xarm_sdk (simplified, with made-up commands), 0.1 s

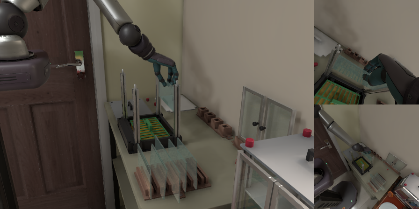R 578 26 211, 13 0 -99, 99 -2 13, 0, tips 14 40 123, 21 55 126, 3 56 126, -13 56 122, -28 70 109. Base. Camera 245 -941 506, 27 90 -35, 96 -29 -1
arm.set_servo_cartesian([578.3, 25.9, 211.5, 172.7, 0.1, 88.7])
arm.set_gripper_position(2)
arm.move_thumb(13.7, 40.1, 123.3)
arm.move_index(20.8, 54.6, 125.5)
arm.move_middle(3.4, 56.2, 125.6)
arm.move_ring(-13.4, 56.4, 121.8)
arm.move_little(-28.0, 69.5, 109.2)
base.move(0.0, 0.0, 0.0)

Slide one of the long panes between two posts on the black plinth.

arm.set_servo_cartesian([578.7, 25.4, 159.8, 172.5, -0.3, 88.7])
arm.set_gripper_position(0)
arm.move_thumb(14.5, 48.2, 120.7)
arm.move_index(20.1, 50.1, 124.2)
arm.move_middle(3.4, 55.5, 125.4)
arm.move_ring(-13.3, 55.2, 121.4)
arm.move_little(-27.7, 69.7, 109.2)
base.move(0.0, -0.1, 0.0)
